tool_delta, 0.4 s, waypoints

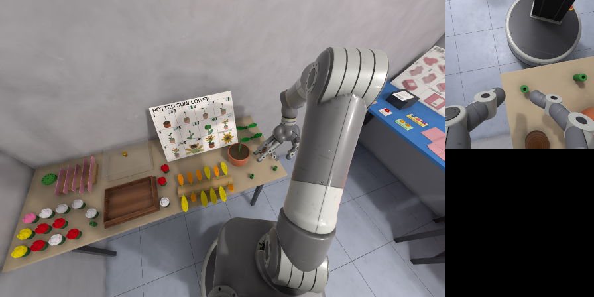R 291 696 458, 4 92 -39, -100 0 -10, 35, tips 0 -33 176, 30 125 157, 0 25 178, -30 125 157. Base. Camera 811, 0 81 59, 100 0 0

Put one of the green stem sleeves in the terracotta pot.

R497505513500500500496t500504500i500500500m500501500r500500500 B500500500
